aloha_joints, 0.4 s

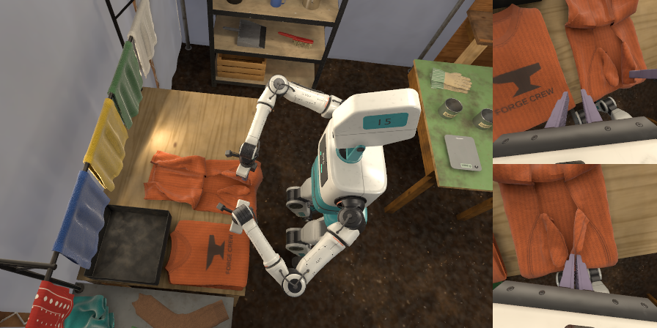R joints 104 14 -113 93 -77 71 93, 446 -31 872, 0 0 -100, -33 -94 0, 4. L joints 64 48 -54 105 -97 96 41, 469 193 916, 7 -24 -97, -19 -96 22, 31. Torso joints 335. Base. Camera 476 631 2304, -2 -46 -89, -100 -7 6
[1.114, 0.836, -0.950, 1.840, -1.699, 1.669, 0.708, 0.24, 1.811, 0.245, -1.965, 1.619, -1.340, 1.236, 1.628, 0.03, 0.335, 0.000, 0.000, 0.000]

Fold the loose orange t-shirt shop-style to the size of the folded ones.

[1.121, 0.819, -0.960, 1.837, -1.707, 1.680, 0.723, 0.24, 1.830, 0.285, -1.949, 1.641, -1.323, 1.248, 1.599, 0.00, 0.336, 0.000, 0.000, 0.000]
